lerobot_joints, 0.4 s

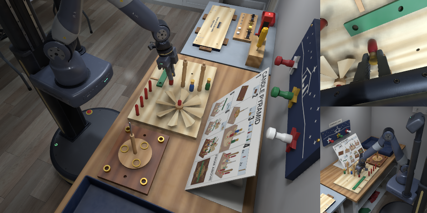R joints -33 36 98 -12 33 35, 463 228 76, 26 3 -97, -12 99 0, 17. Torso joints 479. Base. Camera 811 -456 774, -33 55 -77, 86 51 0
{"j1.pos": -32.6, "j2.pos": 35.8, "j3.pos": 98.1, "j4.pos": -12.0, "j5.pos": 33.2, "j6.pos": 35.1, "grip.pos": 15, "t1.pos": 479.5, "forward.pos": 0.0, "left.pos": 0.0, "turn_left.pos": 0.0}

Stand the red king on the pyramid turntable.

{"j1.pos": -30.6, "j2.pos": 30.1, "j3.pos": 98.7, "j4.pos": -9.9, "j5.pos": 38.0, "j6.pos": 31.0, "grip.pos": 9, "t1.pos": 479.5, "forward.pos": 0.1, "left.pos": 0.1, "turn_left.pos": 0.0}
